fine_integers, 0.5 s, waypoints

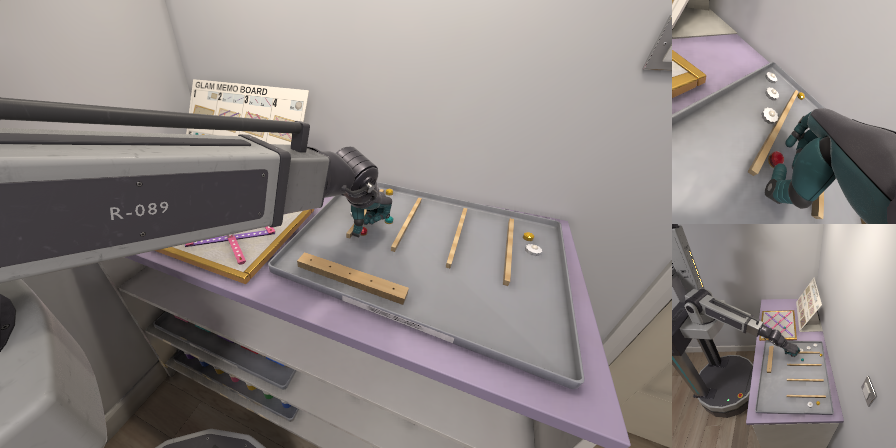R 662 -101 21, 1 0 -100, 100 7 1, 12, tips 18 26 104, 17 70 105, 6 36 86, -9 31 78, -18 32 70. Base. Camera 124 -349 458, 69 42 -58, 51 -86 -1
66231,-10081,2126,21367,23015,112,1245,1765,2566,10377,1715,7019,10547,648,3604,8645,-871,3130,7797,-1822,3214,6984,0,0,0

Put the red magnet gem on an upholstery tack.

66303,-10204,159,21366,23021,110,1250,1753,2587,10378,1676,7032,10547,630,3636,8621,-871,3164,7745,-1786,3235,6999,18,-5,0
